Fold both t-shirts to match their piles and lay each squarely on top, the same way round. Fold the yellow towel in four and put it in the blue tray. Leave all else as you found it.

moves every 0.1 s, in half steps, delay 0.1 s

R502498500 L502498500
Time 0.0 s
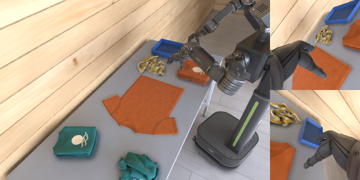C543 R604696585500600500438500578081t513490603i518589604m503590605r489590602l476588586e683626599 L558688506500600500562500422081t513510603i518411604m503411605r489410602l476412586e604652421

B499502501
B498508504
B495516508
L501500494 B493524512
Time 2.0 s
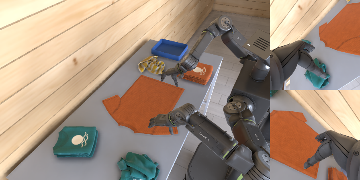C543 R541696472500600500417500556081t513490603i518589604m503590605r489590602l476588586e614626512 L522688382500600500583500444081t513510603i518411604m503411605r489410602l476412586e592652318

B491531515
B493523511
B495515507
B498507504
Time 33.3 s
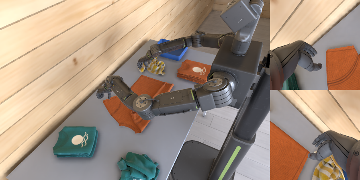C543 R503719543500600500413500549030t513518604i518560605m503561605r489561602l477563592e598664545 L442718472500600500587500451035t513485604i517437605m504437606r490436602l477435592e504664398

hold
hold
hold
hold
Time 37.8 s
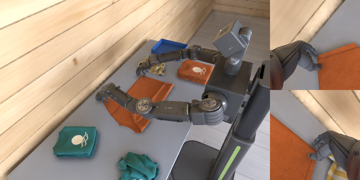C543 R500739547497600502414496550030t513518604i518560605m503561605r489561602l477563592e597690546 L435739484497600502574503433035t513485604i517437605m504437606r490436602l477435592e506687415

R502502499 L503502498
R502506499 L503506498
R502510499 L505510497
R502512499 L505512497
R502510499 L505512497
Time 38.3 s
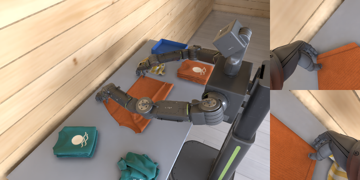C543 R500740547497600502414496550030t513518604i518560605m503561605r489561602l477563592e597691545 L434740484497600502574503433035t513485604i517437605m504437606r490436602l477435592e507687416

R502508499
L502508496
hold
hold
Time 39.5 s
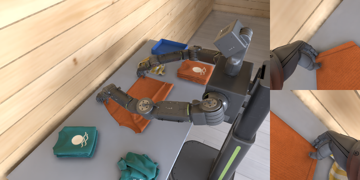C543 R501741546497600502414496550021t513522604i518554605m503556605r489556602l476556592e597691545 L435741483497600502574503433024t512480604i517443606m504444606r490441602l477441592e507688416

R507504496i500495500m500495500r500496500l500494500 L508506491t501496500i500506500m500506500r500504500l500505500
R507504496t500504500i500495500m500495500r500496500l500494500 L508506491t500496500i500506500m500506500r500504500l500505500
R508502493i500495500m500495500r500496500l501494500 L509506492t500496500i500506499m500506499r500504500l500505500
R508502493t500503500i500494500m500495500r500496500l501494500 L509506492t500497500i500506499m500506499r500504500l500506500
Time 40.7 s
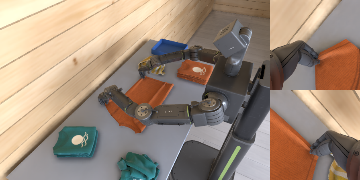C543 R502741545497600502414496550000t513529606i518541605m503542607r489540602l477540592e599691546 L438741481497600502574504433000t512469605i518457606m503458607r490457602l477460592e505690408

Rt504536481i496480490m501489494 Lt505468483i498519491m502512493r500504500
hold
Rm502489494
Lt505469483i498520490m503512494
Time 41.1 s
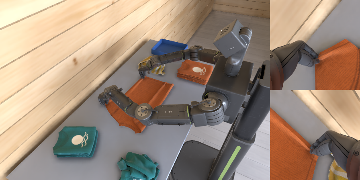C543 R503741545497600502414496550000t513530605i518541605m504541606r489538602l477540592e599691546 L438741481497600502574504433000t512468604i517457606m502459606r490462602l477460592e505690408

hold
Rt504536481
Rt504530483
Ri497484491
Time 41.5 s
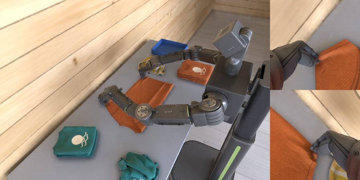C543 R503741545497600502414496550000t511541602i518538604m503537604r489538602l477540592e599692546 L438741481497600502574504433000t512468604i518457606m502459607r490462602l477460592e505690408

L502502496m502512493
R501490497502500503500e499492503 L504484495503500501500
R502482496503500505500 L506462494505498504500
R505474497504500507500 L510446494506498506500
R509474495505500509500 L516438491506496506500e487484461
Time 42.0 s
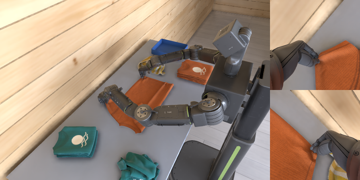C543 R502740545495600503414495550000t511541602i518538604m502538604r489538602l477540592e599691547 L438738481496600503574505433000t512468604i518457606m503459607r490462602l477460592e505690406

R510474494505500509500 L521440488506496506500e488484459
R511478491505500509500 L523444484506496506500e490486455
R511478491505500509500 L527448482506496506500e492490454
R513480490505500509500 L532448479506496506500
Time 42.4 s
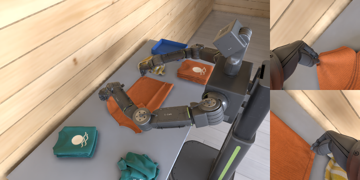C543 R504736544491599506414489550000t511541602i518538604m502538604r489538602l477540592e602690548 L441729479492599506575510435000t512468604i518457606m503459607r490462602l477460592e502688398

R516480491506500510500 L536450479506496506500
R517480490505500509500t502496502i500502501m501504501r500504500l500504500 L542452476506498506500
R519482489505500509500t501494501i501503501 L545456474506498506500
R521482488505500509500i501502501 L548458472506496506500
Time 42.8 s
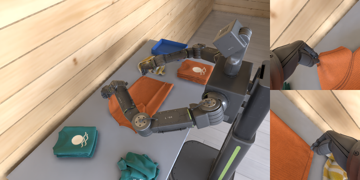C543 R506733543486599509415483550000t511539603i518541605m503539604r489540602l477541592e605690549 L446721476488599509576515437000t512468604i518457606m503459607r490462602l477460592e502686390

R522484487505500509500t500499500i500498500m500502501 L550462471506496506500
R521486488505500509500t500500499 L550466471506496506500
R516492491 L538476478
hold
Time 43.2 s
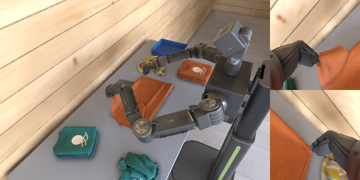C543 R509730541481597512416478549000t512538602i519543606m503540605r489542602l477543592e609690550 L454715472484598512577520439000t512468604i518457606m503459607r490462602l477460592e502686381

hold
L503500498
R502498499
hold
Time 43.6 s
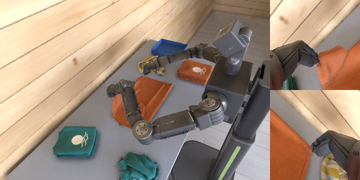C543 R509730541480597512416477549000t512538602i519542606m503540604r489542602l477543592e610690550 L455714471484598513577521439000t512468604i518457606m503459607r490462602l477460592e502686379

Rt499500500m499502501
hold
Rt499498500i500499500m499503501r500501500l500501500
R497500499499500498500t499491502i501506502m499509502r500508501l499507501
R496500500497500495500t499480502i501517502m499518502r500515501l499515501
R494502501496500493500t500478502i500520501m500518501r500517500l500517500
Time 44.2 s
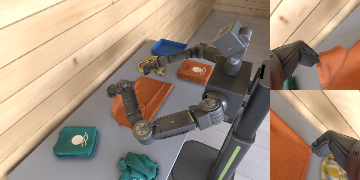C543 R509730541480597512416477549000t511536602i520544606m502543605r489544602l476545592e609690550 L455714471484598513577520439000t512468604i518457606m503459607r490462602l477460592e502686379

R492502502495500491500i499516499m501511499r500511499
R490504503494500490500i499509498m501509499r500508499l501506499
R490506503494500490500t501498500i499504498m501505499l501505499
R489508504494500490500
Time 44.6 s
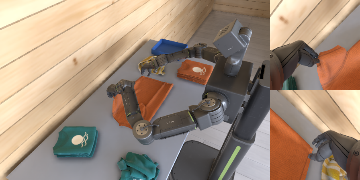C543 R508731541485598509415482550034t511515604i519563607m503560606r489561602l476562592e607689550 L455714471484598513577520439000t512468604i518457606m503459607r490462602l477460592e502686379

R489510504494500490500
R489512504494500490500t501501500i499499499
R490516503494500490500i499499500
R490520503494500490500
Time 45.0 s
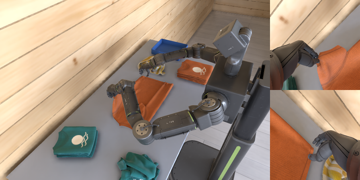C543 R506733542491599506414489550036t512515604i518564605m503564605r489563602l477565592e604689549 L455714471484598513577520439000t512468604i518457606m503459607r490462602l477460592e502686379

R492524502495500491500
R492524502495500491500
R495522503496500493500
hold
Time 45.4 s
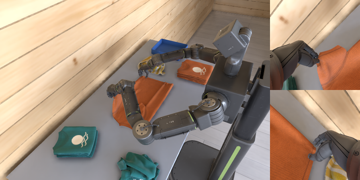C543 R504736543496600502414496551035t513515604i518563606m503564605r489563602l477565592e601690547 L455714471484598513577520439000t512468604i518457606m503459607r490462602l477460592e502686379

R500506500
hold
hold
R502502499
R500508500
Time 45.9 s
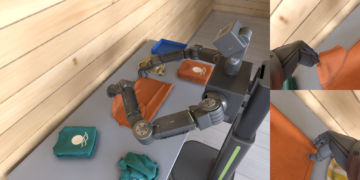C543 R504738543498600501414498551035t513516604i518563606m503564605r489563602l477565592e599690547 L455714471484598513577520439000t512468604i518457606m503459607r490462602l477460592e502686379

R500512500
R501514502
R503514501
R503514501e496502498
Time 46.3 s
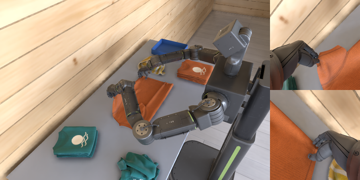C543 R504740543499600501414498551035t513516604i518563606m503564605r489563602l477565592e599691546 L455714471484598513577520439000t512468604i518457606m503459607r490462602l477460592e502686379

Re495498499
hold
Rt500500501
hold
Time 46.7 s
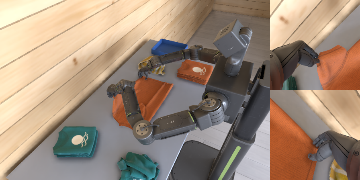C543 R504741543498600501414498551035t513516604i518563606m503564605r489563602l477565592e599691546 L456714471484598513577521439000t512468604i518457606m503459607r490462602l477460592e502686379

Rt500500501
hold
Rt500505500i500494500m500495500r500495500l500495500
R504508500
R506508499t500505500i500494500m500495500r500495500l500495500
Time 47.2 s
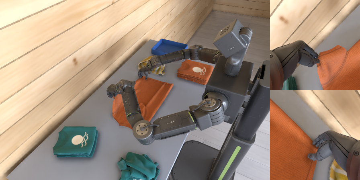C543 R504741543499600501414498551032t512516605i518560606m503561605r489561602l477563592e599691546 L456714471484598513577521439000t512468604i518457606m503459607r490462602l477460592e502686379

R508508498t500506500i500494500m500495500r500495500l500495500
R508508498i500494500m500495500r500495500l500495500
R508508498t500506500i500493500m500495500r500495500l500495500
R508508498t500506499i500493499m500495500r500495500l500495500
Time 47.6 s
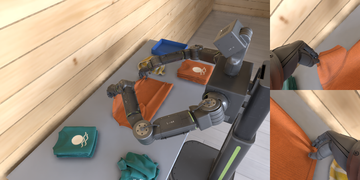C543 R505741543499600501414498551022t512520605i518553606m503555605r489555602l477557592e599691547 L456714471484598513577521439000t512468604i518457606m503459607r490462602l477460592e502686379

R508508498t500506499i500493499m500495500r500495500l500495500
R508508498t500506500i500494500m500495500r500495500l500495500
R508508498i500495500m500495500r500495500l500495500
R508508498t500505500i500494500m500495500r500495500l500495500
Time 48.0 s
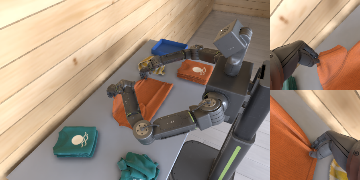C543 R505741542498600501414498551011t512524605i518546606m503549605r489549602l477551592e600691547 L456714471484598513577521439000t512468604i518457606m503459607r490462602l477460592e502686379

R508508498t500507500i500494499m500495500r500495500l500495500
R508508498t500507500i500494499m500494500r500495500l500495500
Rt500502500m500494500r500495500l500495500
Rm500494499r500495500l500495500
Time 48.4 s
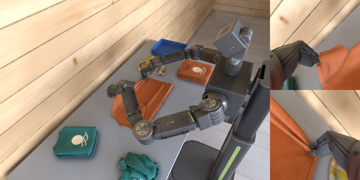C543 R506741542498600501414498551003t512528606i518542605m503544606r489543602l476544592e601691547 L456714471484598513577521439000t512468604i518457606m503459607r490462602l477460592e502686379

Rt501511497i499495498m501497498
Rt502523491i498489495m501495496
Rt504534484i497484492m501492495l501499500
Rt505535482i498481491m501490495
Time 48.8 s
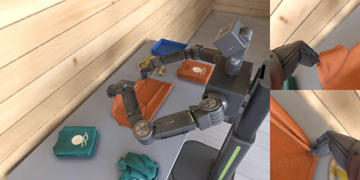C543 R506741542498600501414498551001t512529605i518542605m503543606r489539602l476540592e601691547 L456714471484598513577521439000t512468604i518457606m503459607r490462602l477460592e502686379

hold
hold
hold
R504494500503500505500m498490494
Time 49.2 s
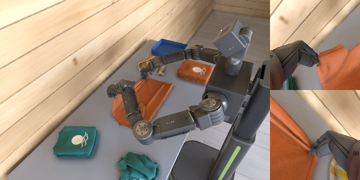C543 R506741542498600501414498551000t513530605i517542605m507543606r489539602l477540592e601691547 L456714471484598513577521439000t512468604i518457606m503459607r490462602l477460592e502686379

R508480498505500509500
R511470496508500514500
R514466492509500516500
R517468490510500517500
